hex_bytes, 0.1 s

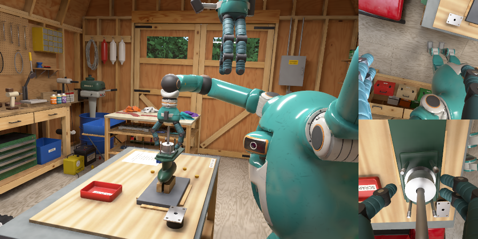R -34 270 987, -1 100 -1, 97 1 -23, 65, tips 0 -41 145, 12 41 147, -12 41 147. L 99 -19 542, 0 100 0, 4 0 100, 126, tips 0 75 145, 12 -74 147, -12 -74 147. Base. Camera 485, 1 17 99, 100 -5 0

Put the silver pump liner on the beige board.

7FF8068087FF80D8008DD80081B8008007E58008007E5800800800800800800800000800800800800800800800800800800800800
